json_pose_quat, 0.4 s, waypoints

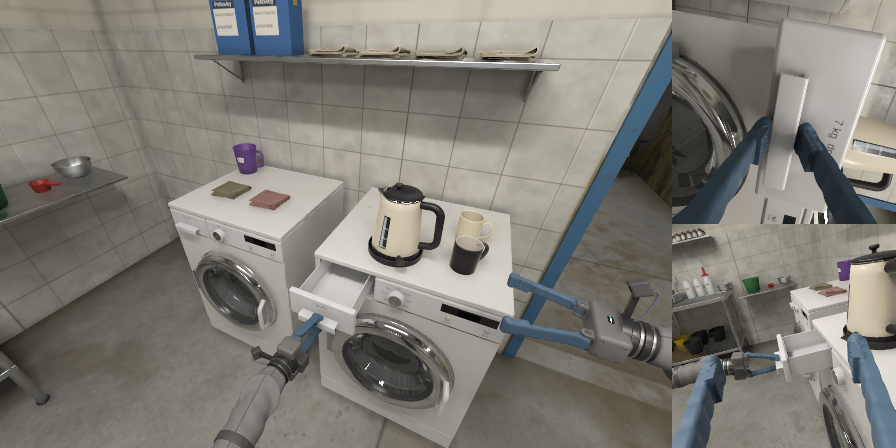R 483 -364 1021, 57 82 -7, 82 -57 -4, 124. L 657 27 757, 87 -47 -17, 15 -8 99, 23. Camera 110 -4 1448, 84 -4 -54, -5 -100 0
{"right": {"position": [0.483, -0.364, 1.021], "rotation": [0.329, -0.655, -0.326, -0.598], "gripper": 0.124}, "left": {"position": [0.657, 0.027, 0.757], "rotation": [0.554, 0.657, 0.392, 0.328], "gripper": 0.023}}

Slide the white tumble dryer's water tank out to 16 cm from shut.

{"right": {"position": [0.483, -0.364, 1.022]}, "left": {"position": [0.656, 0.029, 0.759], "rotation": [0.553, 0.658, 0.393, 0.327], "gripper": 0.050}}
